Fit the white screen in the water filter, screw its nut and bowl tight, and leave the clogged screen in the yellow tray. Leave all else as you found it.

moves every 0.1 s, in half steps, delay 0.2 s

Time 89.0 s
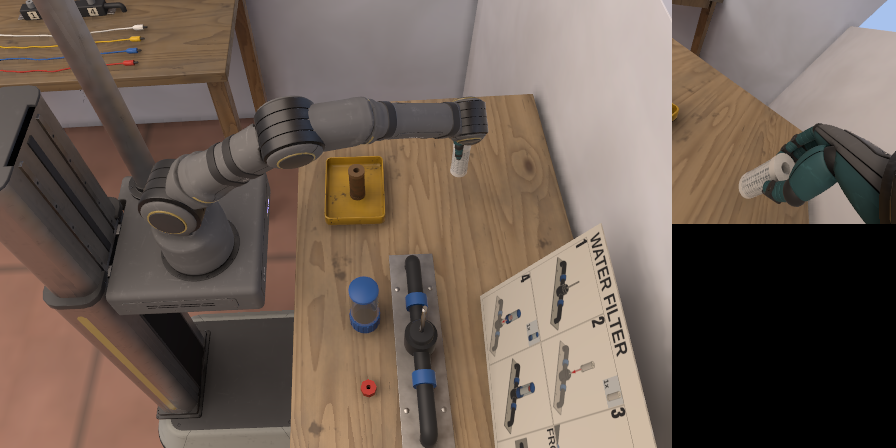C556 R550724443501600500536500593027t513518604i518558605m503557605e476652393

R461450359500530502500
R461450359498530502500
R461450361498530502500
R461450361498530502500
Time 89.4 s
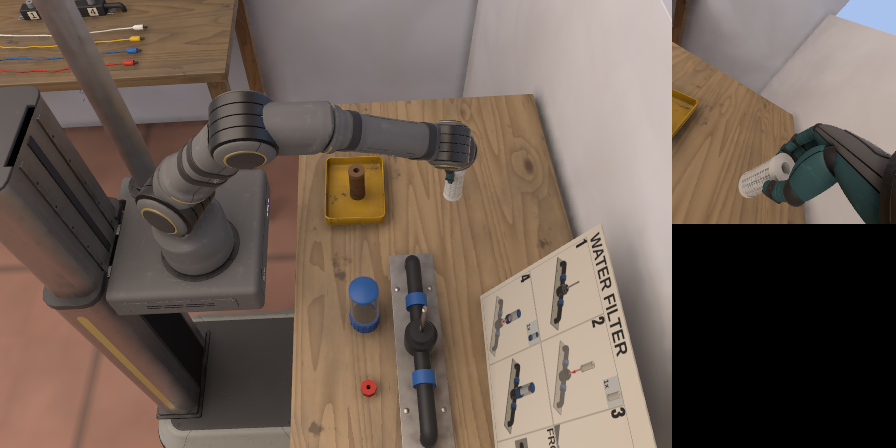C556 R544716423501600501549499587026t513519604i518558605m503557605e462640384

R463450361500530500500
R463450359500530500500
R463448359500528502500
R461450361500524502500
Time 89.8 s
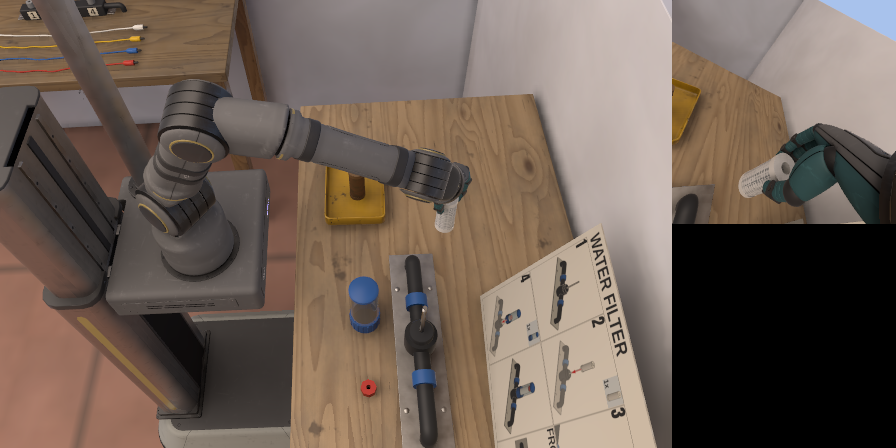C556 R537706397501600500565500576026t513519604i518557605m503557605e450633381

R461452363500522502500
R463464369500516500500
R467482380498512500500
R473502401
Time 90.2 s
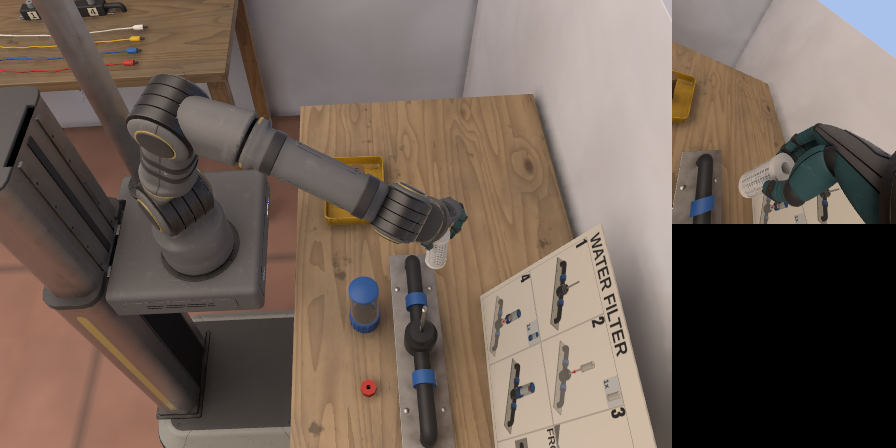C556 R531699377500600500574499567026t513519604i518557605m503557605e442630381

R480516424
R489514455500502502500
hold
hold
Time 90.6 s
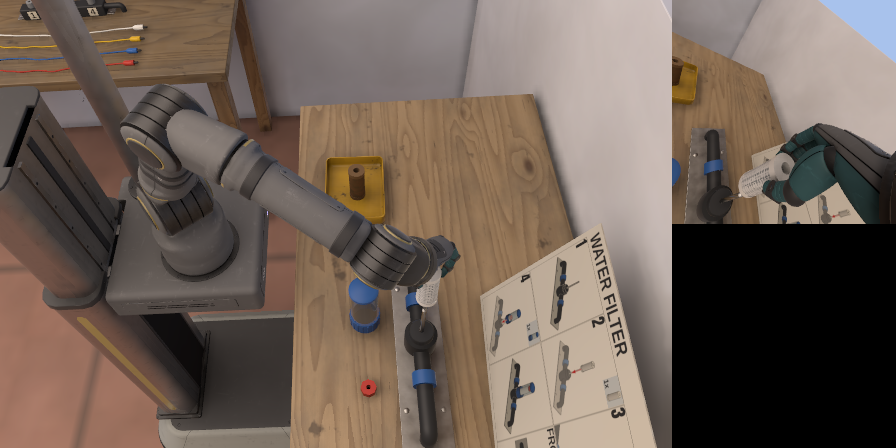C556 R525698357500600500578500563026t513519604i518557605m503557605e441631377

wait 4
R502502502
hold
hold
hold
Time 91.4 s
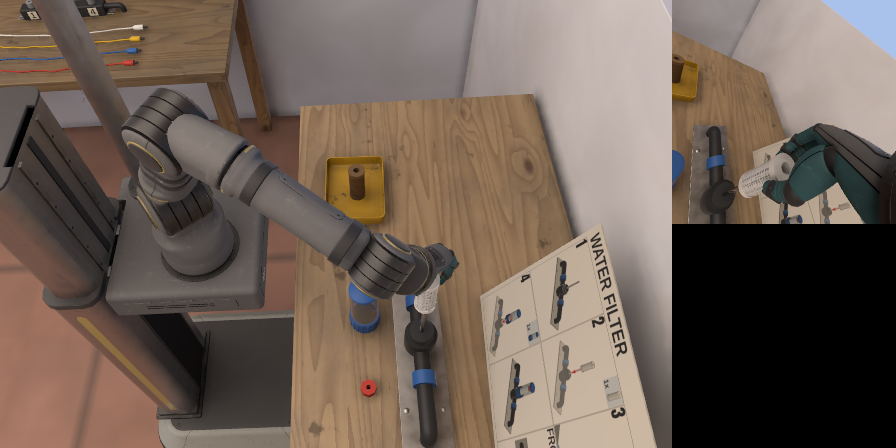C556 R525698356500600500578500562026t513519604i518557605m503557605e441631376

R500508500t502517496
R500516498
R502522498
R502522498
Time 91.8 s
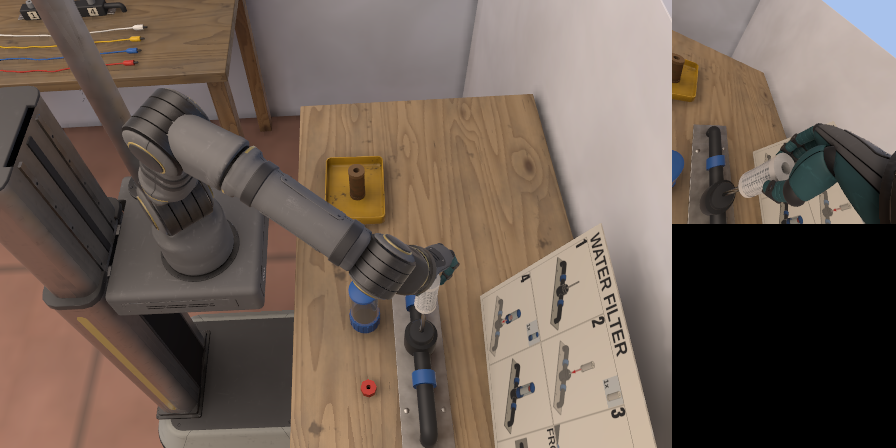C556 R525699356500600500578500562026t513519604i518558605m503557605e441632376

R502516500t501514497i499491498m500495499
Rt501511498i499493499m500496499
hold
hold
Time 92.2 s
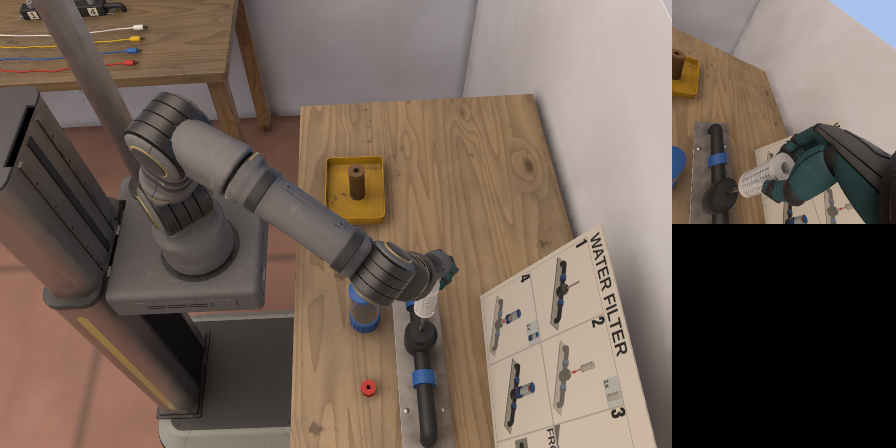C556 R525703356500600500578500562027t514519604i518558605m503557605e442632375

R500520500i499492498
R500544500
R500568500
R500580500
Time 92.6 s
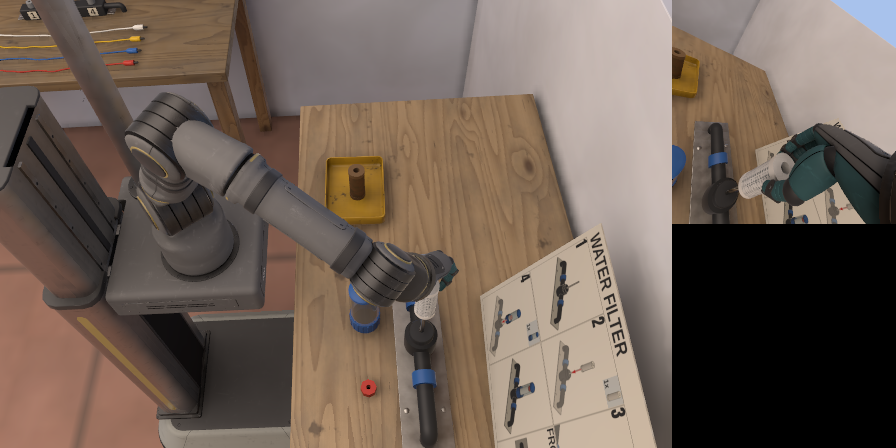C556 R525703356500600500578500562027t514518604i518558606m503557605e442632375

R500582500
R498578500t500513497
R498564500t500514497i500491498m501495499
R500546500t500512498i500493498m501496499
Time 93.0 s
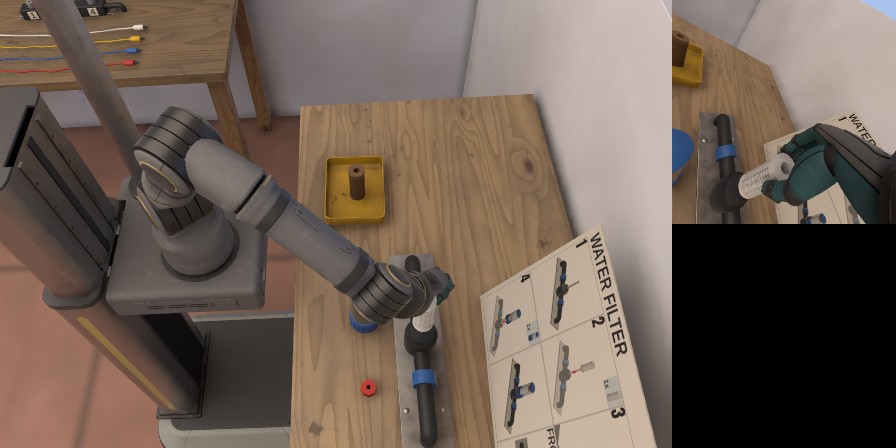C556 R525718356500600500578500562027t514518604i517558605m503557605e445635371

R500526500t500504499i500498499m500498499
R500510500500498500500t501499500i500501500m499500500
R500502500t501498500i499501500m500501500
Rt501498500i500502500m500502500
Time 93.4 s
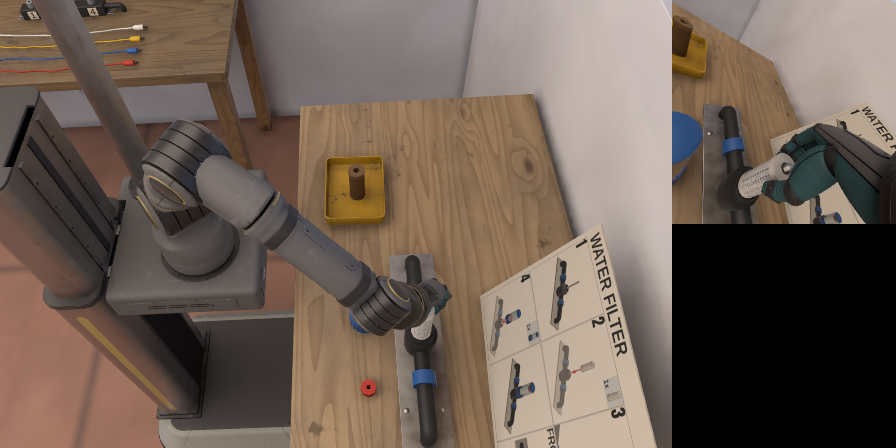C556 R525725356500600500578500562028t513518605i518558605m503558606e447637368

Rt500498500i500502500m500503500
Rt500495500i500507500m500507500
Rt499495500i500508500m500508500
Ri500506500
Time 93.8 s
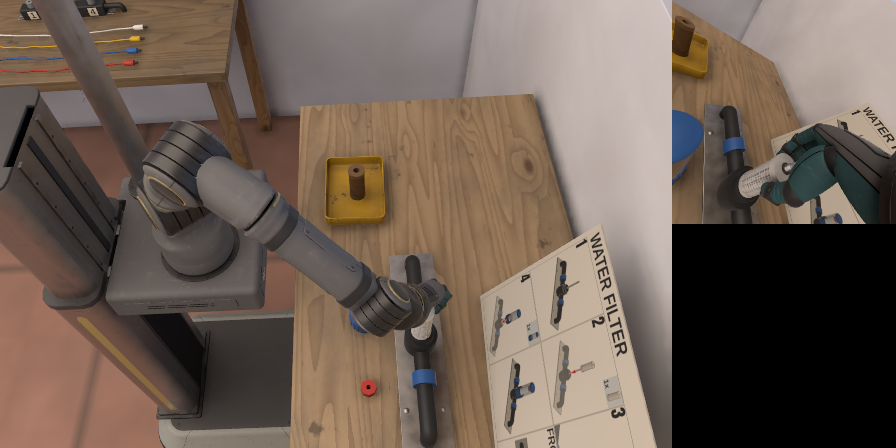C556 R525725356500600500578500563033t514515605i518561605m503561606e447637367

hold
R500494500
R500474500t499499500i500501500m500501500
R500448498
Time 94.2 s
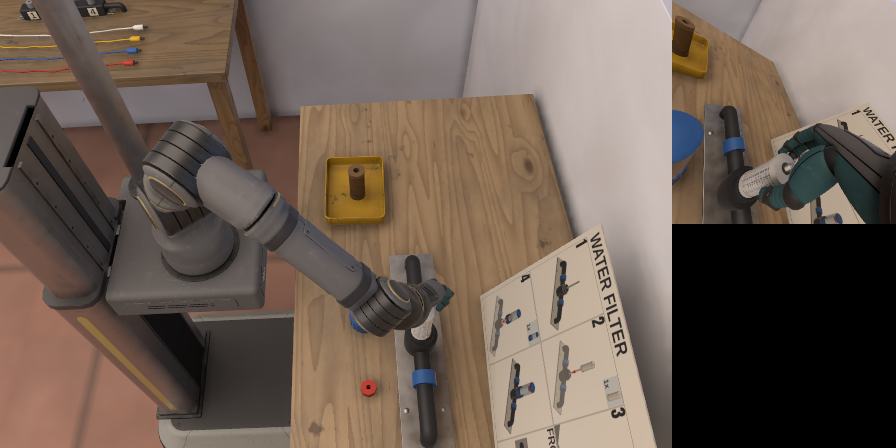C556 R525725356500600500578500563044t513511605i518568605m503568606e447637367

R497420495500504500500
R487408488500508500500
R458428464500516500500
R426462438500522500500
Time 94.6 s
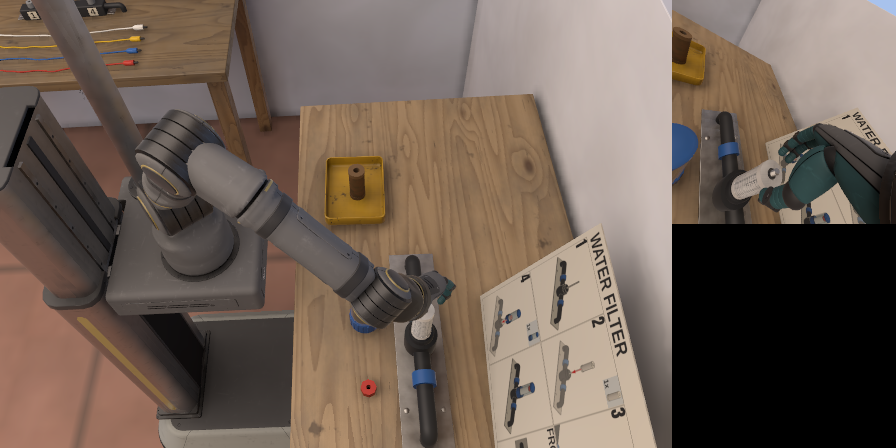C556 R524716356500600500578500562046t513511605i518568605m503568606e445635370

R403502418500528500500
R397530415500530500500
R409564425500530500500
R426592440500526502500
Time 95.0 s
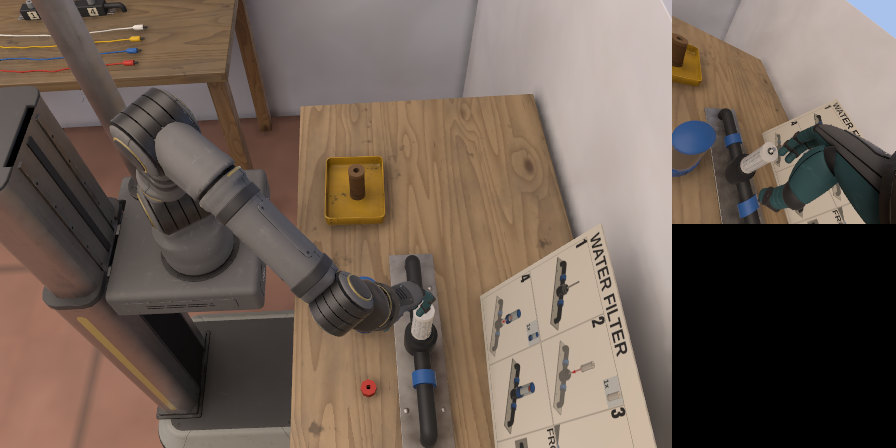C556 R512710346500600500586500551046t513510605i518569605m503568606e438631375

R453618459500518502500
R475632477
R490638490
R498636498
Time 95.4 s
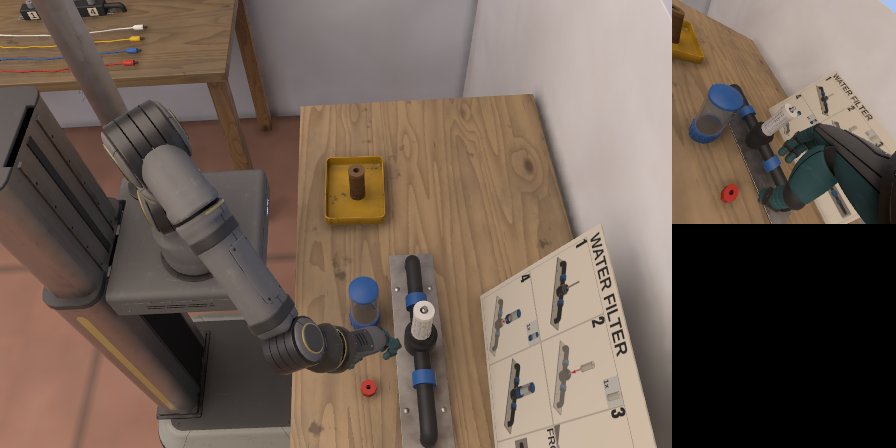C556 R500726336500600501592500539046t513510605i518569605m503568606e436632371

R500614500
R500588502
R500552502
hold
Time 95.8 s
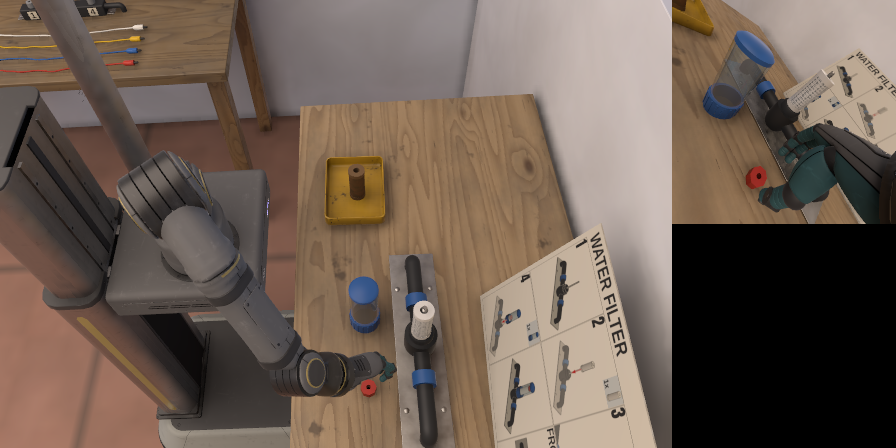C556 R499748335500600501592500538046t513510605i518569605m503568606e440640358

hold
hold
hold
R503512504
R506526507t500503500i500497500m500497500
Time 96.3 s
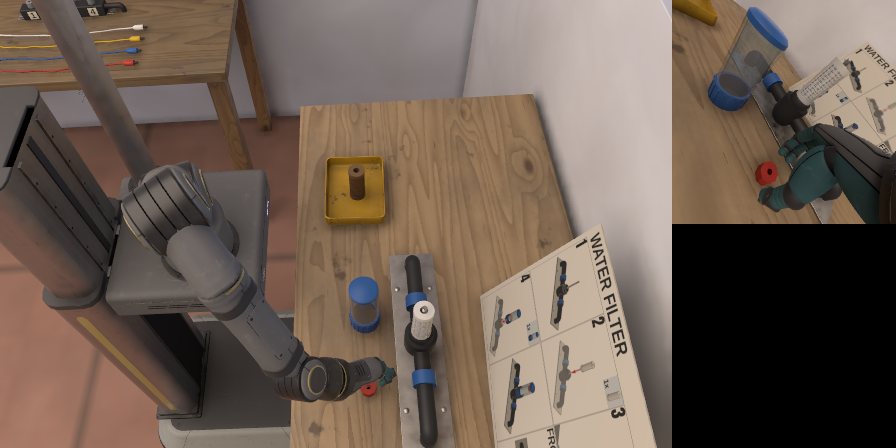C556 R499753335500600500592500538046t513510605i518569605m503568606e441644354

R506536507t500505500i500495500m500494500
R503536504t500505500i500495500
R502526500t500505500i500495500m500494500
Rt500504500i500495500m500494500
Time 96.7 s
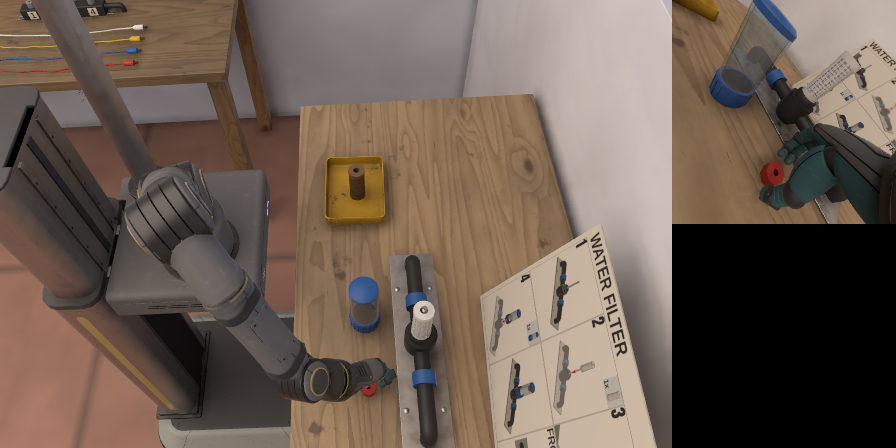C556 R500757336500600500592500538039t513513605i518565605m503565606e442646352

Rt500504500i500495500m500494500
Rt500504500i500494500m500494500
Rt500505500i500494500m500494500
Rt500505500i500494500m500494500
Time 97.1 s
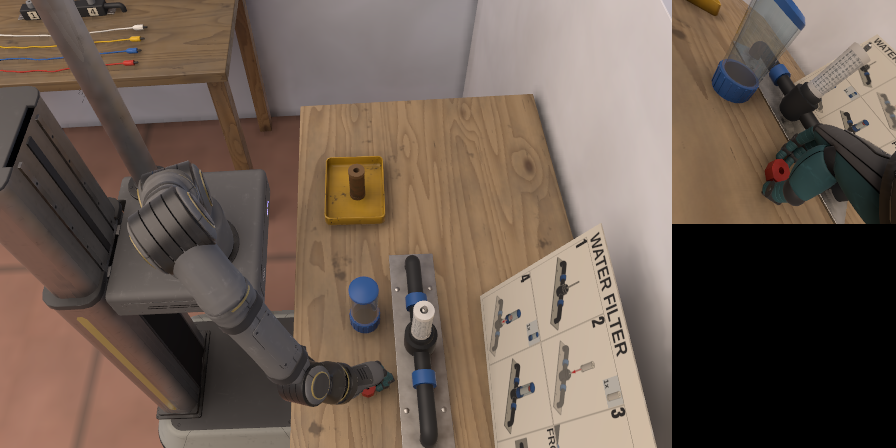C556 R500759336500600500592500538029t513518605i518560605m503558606e442648350

Rt500501500i500498500m501498500
Rt501509498i500495498m501497498
Rt501518495i500490497m501494497
R500500502t502524492i499487495m500492496
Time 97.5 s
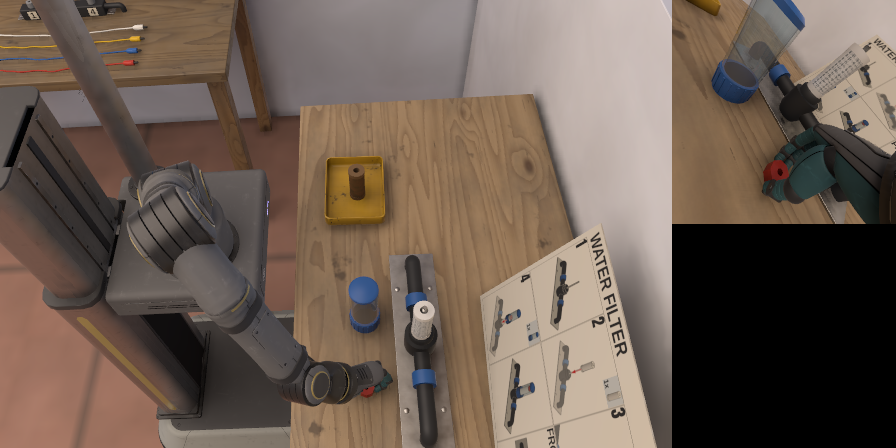C556 R500759336500600500592500538024t513519605i518555606m503555606e442648350

hold
Ri499485495m500491497
Rt502522493
R500496500
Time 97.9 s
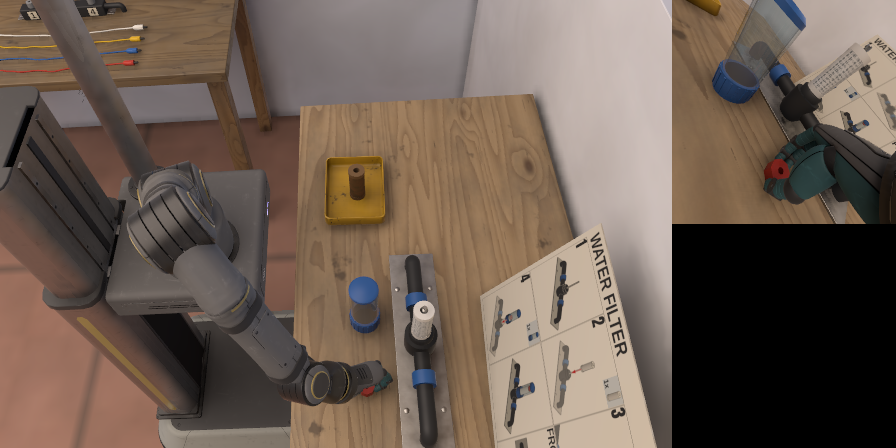C556 R500759336500600500592500538021t513521604i517555605m503554605e442648350

R500476500
R500450500
R502416500500496500500
R502390500500490500500
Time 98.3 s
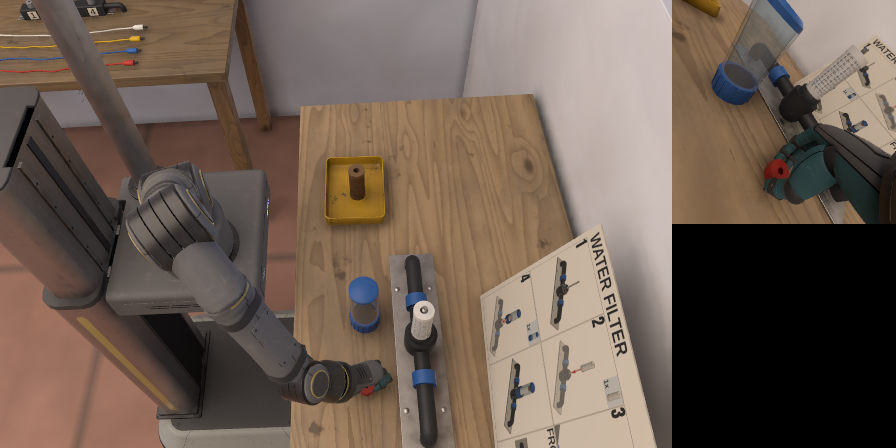C556 R500759336500600500593500538021t513521605i518555605m503554606e442647351

R502372500500474500500
R500364502500456500500
R505364505500442502500
R513368512500432502500
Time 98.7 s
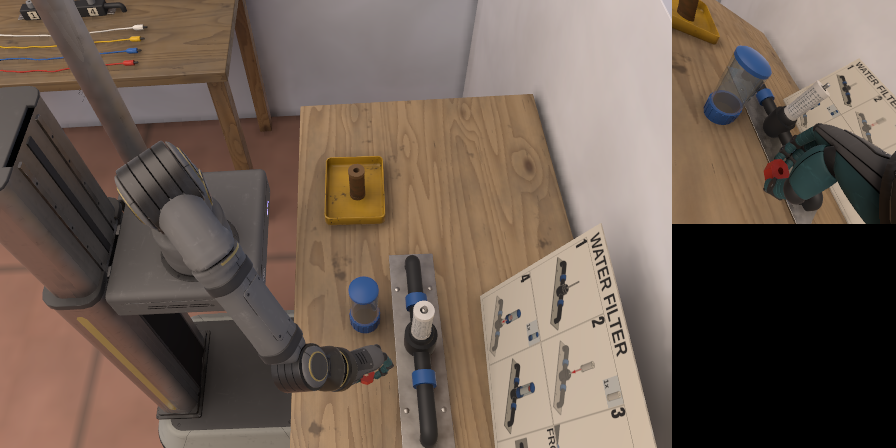C556 R500739336501600500589500546021t513521605i518555605m503554606e440638360

R532382528500424502500
R554400542500420502500
R576432560502418502500
R588460570502420502500
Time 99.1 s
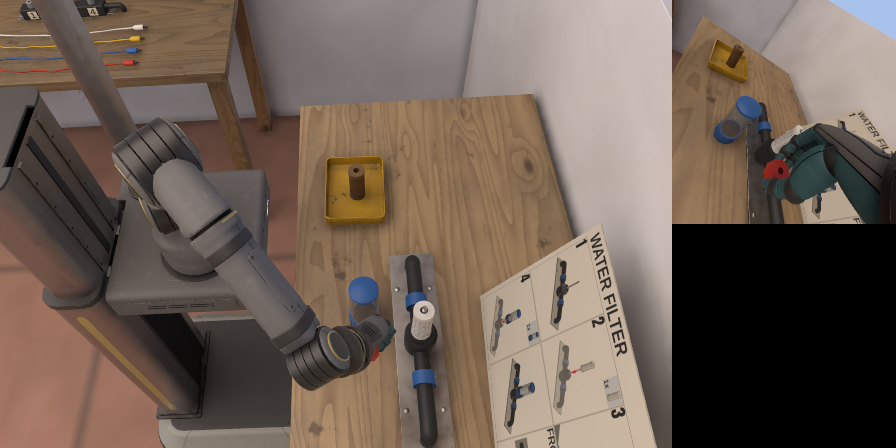C556 R503717339500600499564500577021t513521605i518555605m503554606e439635367

R593484575502424500500
R588500572500432500500
R568518553500444500500
R542532534500460500500
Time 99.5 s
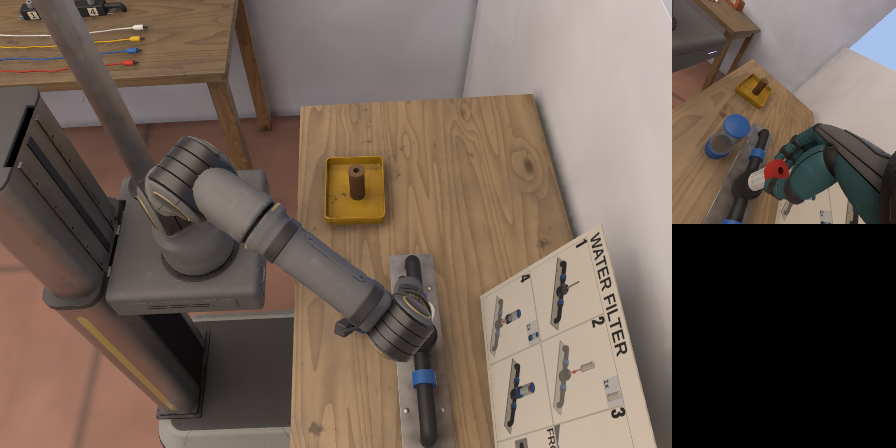C556 R515710349500600500528500596021t513521605i518555605m503554606e449640364

R519530514500476500500
hold
hold
R500500500500500498500
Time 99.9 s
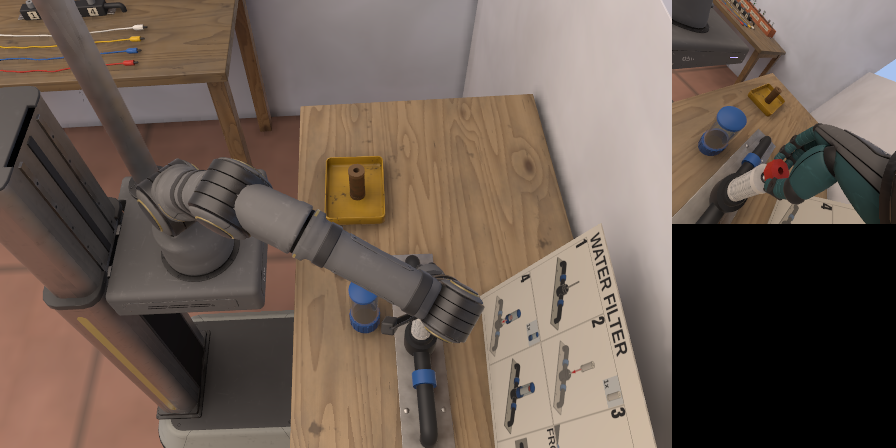C556 R524715356499600500500500600021t513521605i518555605m503554606e459648362

hold
hold
hold
R500506498
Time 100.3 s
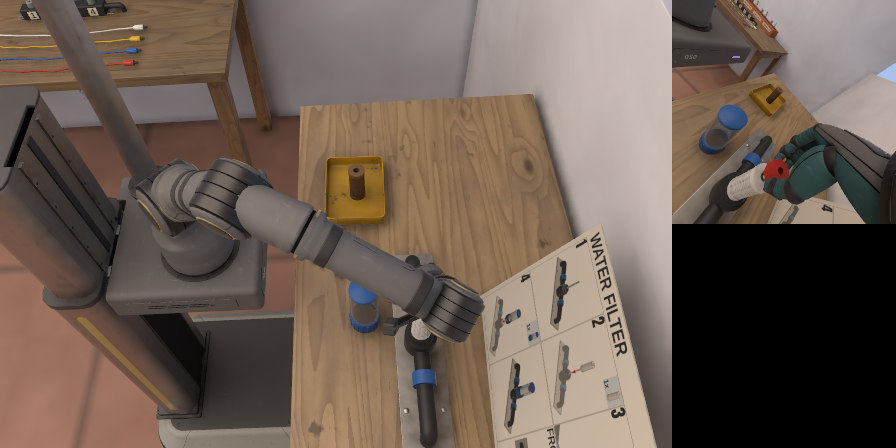C556 R525715356500600500499500600021t513521605i518555605m503554606e459648362

R500514498
R500518498
R500518500
R500512500
hold
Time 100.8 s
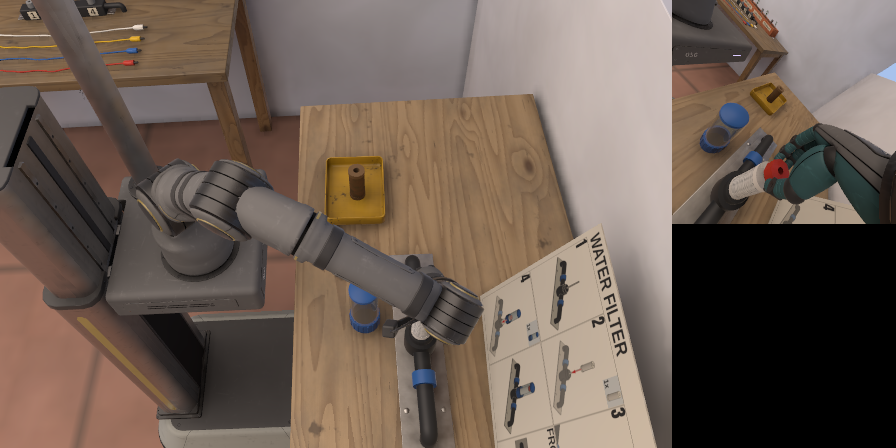C556 R524717356500600500499500600021t513521605i518555605m503554606e459649361

hold
hold
R500502500500544500500
R500502500500586500500
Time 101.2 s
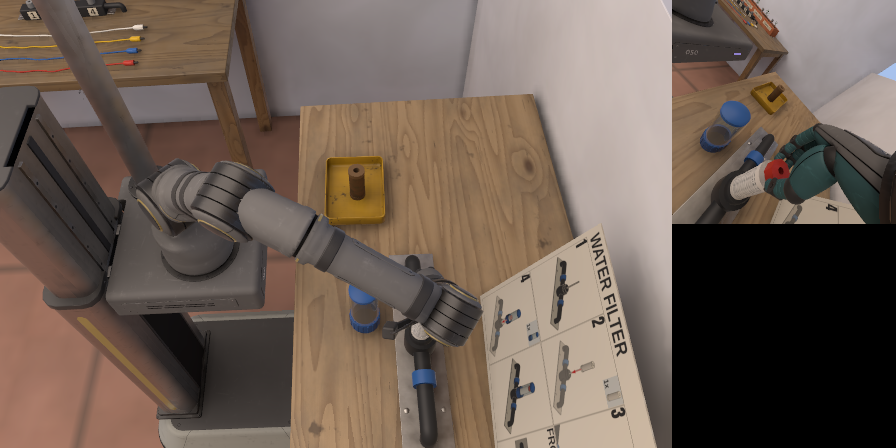C556 R525718356500600500499500600021t512521604i518555605m503554606e460649361

R500502500500620500500
R500502500500630500500t504523493
R500502500500632500500
R500502500500634500500
